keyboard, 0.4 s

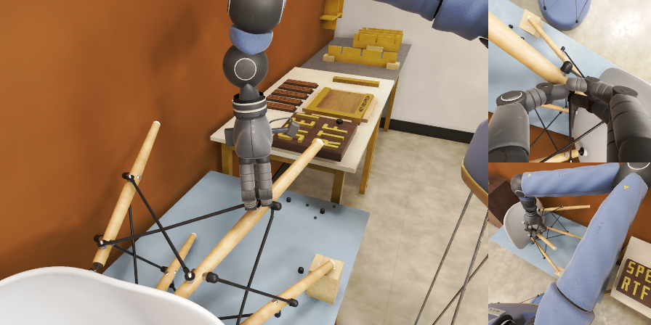R 29 452 608, 10 99 -11, -3 -11 -99, 0, tips 0 -12 159, 15 4 157, -15 13 161. Base. Camera 889, 0 51 86, 100 0 0

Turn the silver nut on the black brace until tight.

> z8 thumb 0 -5 0 index 0 8 1 middle 0 4 0
